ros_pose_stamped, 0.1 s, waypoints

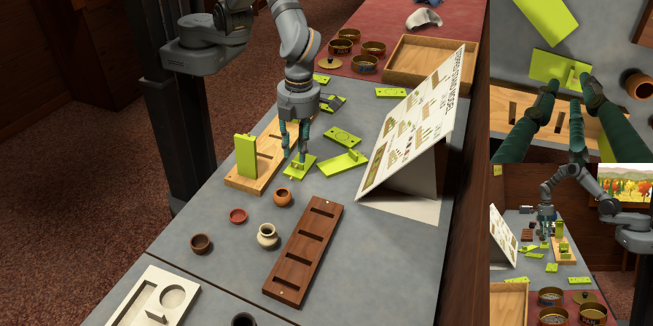R 545 -282 71, 0 1 -100, 84 -55 0, 35. Base. Camera 826 -985 684, -41 64 -65, 87 49 -7
pose: {position: {x: 0.5449, y: -0.2820, z: 0.0711}, orientation: {x: -0.880, y: -0.476, z: -0.002, w: 0.004}}
gripper: {position: 0.0354}
base: {forward: 0.0000, left: 0.0000, turn_left: 0.000}

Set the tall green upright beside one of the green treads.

pose: {position: {x: 0.5452, y: -0.2810, z: 0.0676}, orientation: {x: -0.878, y: -0.478, z: -0.004, w: -0.002}}
base: {forward: 0.0000, left: 0.0003, turn_left: 0.000}
